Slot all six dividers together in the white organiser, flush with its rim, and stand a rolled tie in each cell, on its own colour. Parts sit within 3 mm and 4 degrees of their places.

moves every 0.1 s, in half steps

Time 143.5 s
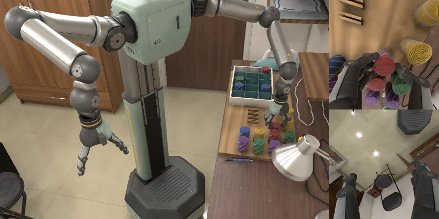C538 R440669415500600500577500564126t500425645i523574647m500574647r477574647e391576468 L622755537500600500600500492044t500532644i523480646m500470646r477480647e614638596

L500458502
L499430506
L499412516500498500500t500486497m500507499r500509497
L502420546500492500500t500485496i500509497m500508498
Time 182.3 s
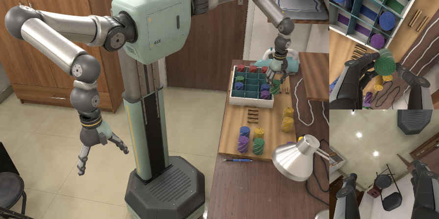C538 R440669416500600500577500564126t500425645i523574647m500574647r477574647e391576468 L636730599500600500599500514044t500533645i523481647m500471647r477482647e603619653

L500498609500504500500
L500500611500504500500
L500504611
L501516605500504500500
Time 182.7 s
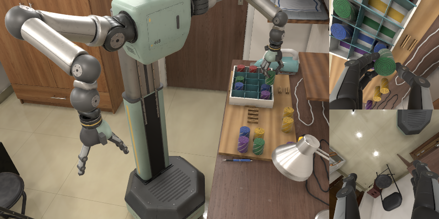C538 R440669416500600500577500564126t500425645i523574647m500574647r477574647e391576468 L637731623500600500599500511044t500533645i523481647m500471647r477482647e591620666

L501528595500504500500
L499536567502504498500
L500536535
L500522512
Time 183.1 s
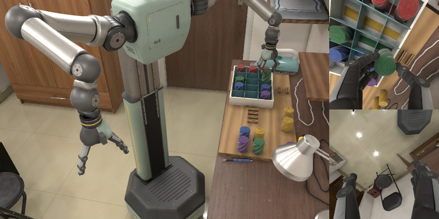C538 R440668416500600499577500564126t500425645i523574647m500574647r477574647e391576468 L637738638500600500600500508044t500533645i523481647m500471647r477482647e588619669

hold
hold
hold
hold
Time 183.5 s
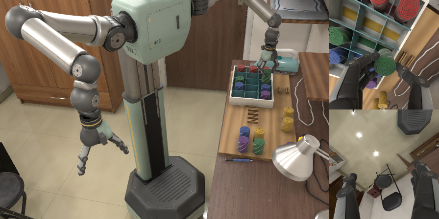C538 R440669416500600500577500564126t500425645i523574647m500574647r477574647e391576468 L637739638500600500600500509044t500533645i523481647m500471647r477482647e588619669

hold
hold
hold
L498498498
L497498496
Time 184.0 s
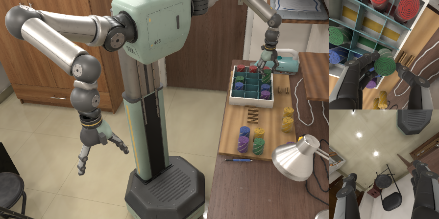C538 R440669416500600500577500564126t500425645i523574647m500574647r477574647e391576468 L637739638500600500600500509044t500533645i523481647m500471647r477482647e588619669

hold
hold
hold
L496516503
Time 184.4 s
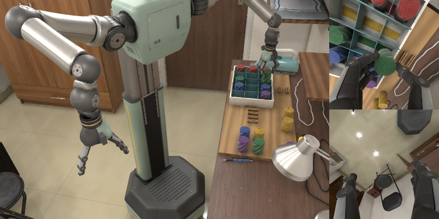C538 R440669416500600500577500564126t500425645i523574647m500574647r477574647e391576468 L637739637501600500600499509044t500533645i523481647m500471647r477482647e588620669

L496534503
L496550503
L498558502
L498548502
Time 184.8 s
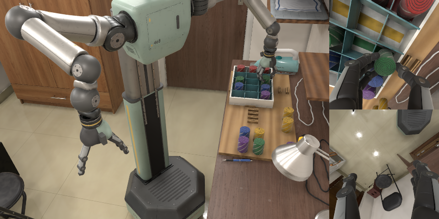C538 R440669416500600500577500564126t500425645i523574647m500574647r477574647e391576468 L637751638500600500600500509044t500533645i523481647m500471647r477482647e594620663

L498532502
L498514500
L496504501t500487497i500508497m500507498r500507498
Lt500496499i500503499m500502499r500502499
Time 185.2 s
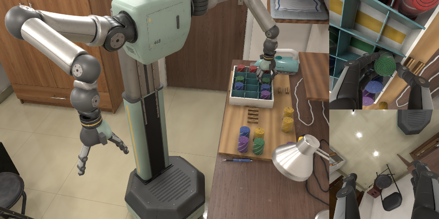C538 R440669416500600500577500564126t500425645i523574647m500574647r477574647e391576468 L637754638501600500600499509044t500534645i523482647m500472646r477482647e597621660

Lt500501500i500499500m500499500r500499500
hold
Li500499500m500499500r500499500
Lt500500499i500498500m500498500r500498500
Lt500502500i500496500m500496500r500496500
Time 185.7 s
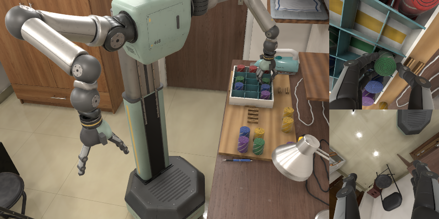C538 R440669416500600500577500564126t500425645i523574647m500574647r477574647e391576468 L637754638500600500600500509048t500536645i523480647m500470646r477481647e597621660

Lt500506500i500490500m500493500r500490500
Lt500509500i500486500m500493500r500486500
Lt500506500i500487500m500496500r500486500
Lt500502500m500499500r500491500
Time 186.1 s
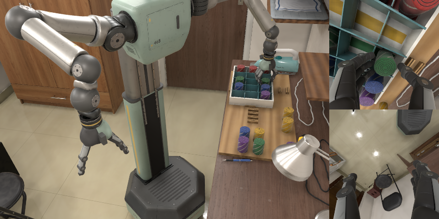C538 R440669416500600500577500564126t500425645i523574647m500574647r477574647e391576468 L636754638500600500600500509061t500542645i523468647m500463646r477468647e597621660

Lt500499500
L498496502t500499500i500497500m500499500r500497500
L498480502t500499500e495492509
L499464494t500498500i500498500r500498500e490486516
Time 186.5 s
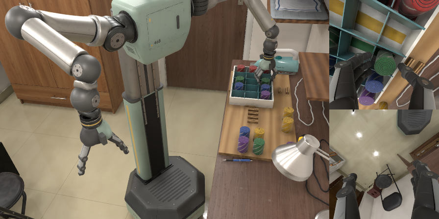C538 R440669416500600500577500564126t500425645i523574647m500574647r477574647e391576468 L637753638501600500600499509061t500542645i523463647m500463646r477463647e596620661

L500458464500494500500m500499500e493492509
L501464429500488502500
L503478406498484500500
L504494398500484500500
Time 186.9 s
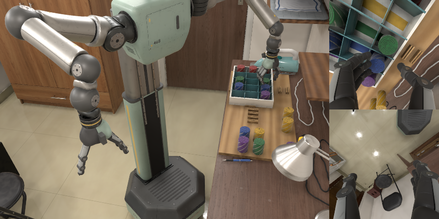C538 R440668416500600499577500564126t500425645i523574647m500574647r477574647e391576468 L637746625500600499599500516060t500540645i523462647m500462646r477462647e597620659

L503500394500484500500
L503500394500484500500
L504500398500482500500
L504500398500482500500
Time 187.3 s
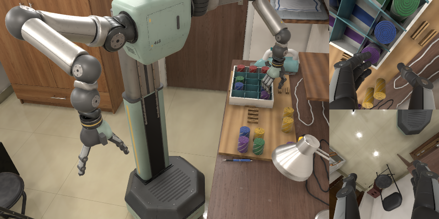C538 R440669416500600500577500564126t500425645i523574647m500574647r477574647e391576468 L638746602500600500596500529060t500540645i523462647m500462646r477462647e606623646

L503502396498484500500
L501502396498484500500
L503500396500484500500e529512416
L503500396500484500500e526512411
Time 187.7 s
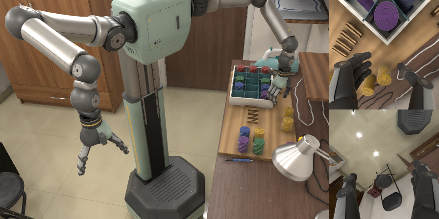C538 R440669416500600500577500564126t500425645i523574647m500574647r477574647e391576468 L639747579500600500591500540060t500540645i523462647m500462646r477462647e613626630

L504500398500484500500e521514407
L502500398500482500500
L503500396498482500500
L503500404500486500500
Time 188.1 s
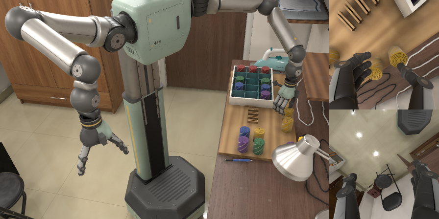C538 R440669415500600500577500564126t500425645i523574647m500574647r477574647e391576468 L640747556500600500585500552060t500540645i523462647m500462646r477462647e616629611

L502500423500488500500
L500500451500492500500
L500500478
hold
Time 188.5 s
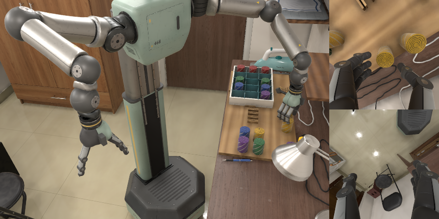C538 R440669415500600500577500564126t500425645i523574647m500574647r477574647e391577468 L640747543500600500582500557060t500540645i523462647m500462646r477462647e616632599

hold
hold
hold
hold
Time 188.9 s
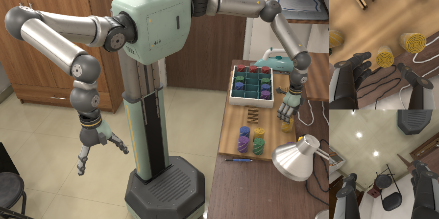C538 R440669416500600500577500564126t500425645i523574647m500574647r477574647e391577468 L640747544500600500582500557060t500540645i523462647m500462646r477462647e616632599

hold
L498498502
L499498504
hold
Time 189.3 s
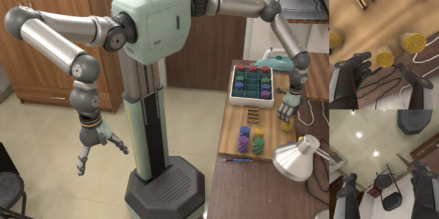C538 R440669415500600500577500564126t500425645i523574647m500574647r477574647e391577468 L640747544500600500582500557060t500540645i523462647m500462646r477462647e616632600

L501498504
hold
hold
L499514504500498498500
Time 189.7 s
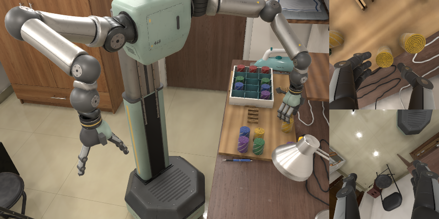C538 R440669415500600500577500564126t500425645i523574647m500574647r477574647e391577468 L641748544500600500582500557060t500540645i523462647m500462646r477462647e616632600

L499528504
L499534504
L498530502
L498518502
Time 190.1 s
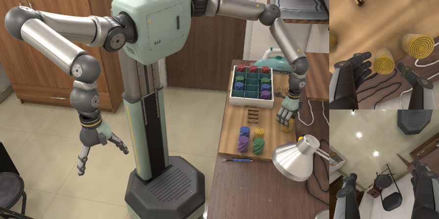C538 R440669415500600500577500564126t500425645i523574647m500574647r477574647e391577468 L641755544500600500582500558060t500540645i523462647m500462646r477462647e615636598

L498508502
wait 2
Lt500498500i500502500m500502500r500502500
Lt500495500i500505500m500505500r500505500
hold
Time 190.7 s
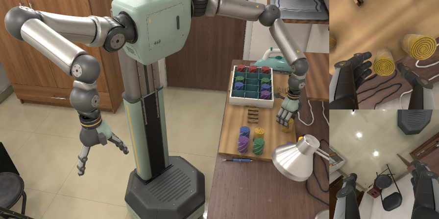C538 R440669415500600500577500564126t500425645i523574647m500574647r477574647e391577468 L640755544501600500582500558058t500539645i523464647m500464646r477464647e615636597

Lt500495500i500505500m500505500r500505500
Lt500495500i500505500m500505500r500505500
Lt500495500i500505500m500505500r500505500
Lt500495500i500505500m500505500r500505500
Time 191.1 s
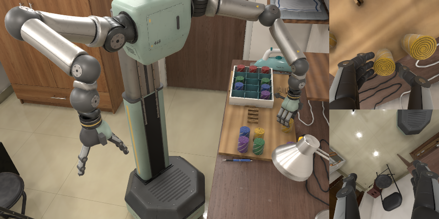C538 R440669415500600500577500564126t500425645i523574647m500574647r477574647e391577468 L640755544501600500582500558047t500534645i523470647m500469647r477470647e615636597

Lt500501500i500505500m500499500r500505500
Lt500501500i500506500r500505500
Li500506500r500505500
Li500506500r500505500
